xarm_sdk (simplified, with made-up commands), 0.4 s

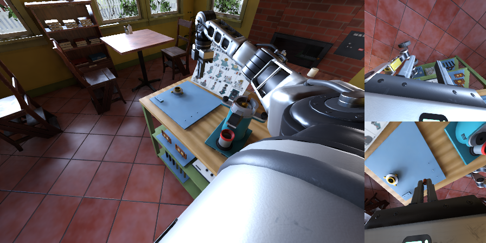R 494 -525 1028, 0 0 -100, -93 36 0, 10. L 360 240 1003, -1 0 -100, 87 -50 -1, 52. Base. Head -42 47. Camera 100 -53 1343, 51 -46 -73, -67 -74 0
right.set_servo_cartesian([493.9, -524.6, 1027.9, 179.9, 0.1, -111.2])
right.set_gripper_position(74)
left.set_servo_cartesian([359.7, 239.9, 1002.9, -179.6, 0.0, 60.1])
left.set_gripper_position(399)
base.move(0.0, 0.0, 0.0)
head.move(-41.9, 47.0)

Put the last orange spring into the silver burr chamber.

right.set_servo_cartesian([493.6, -524.7, 1028.1, 180.0, 0.2, -111.3])
right.set_gripper_position(4)
left.set_servo_cartesian([359.4, 240.0, 1003.1, -179.7, -0.1, 60.1])
base.move(-119.5, 0.0, 0.1)
